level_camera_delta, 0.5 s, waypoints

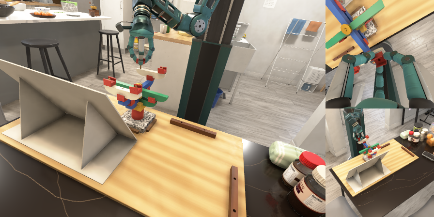R -69 199 672, 1 100 -1, -14 1 99, 26, tips 0 -23 152, 17 10 151, -19 11 152. Base. Camera 444, 6 54 84, 99 -12 0

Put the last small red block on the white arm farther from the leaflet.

R500507501500500500485t500513494i492494496m514488492
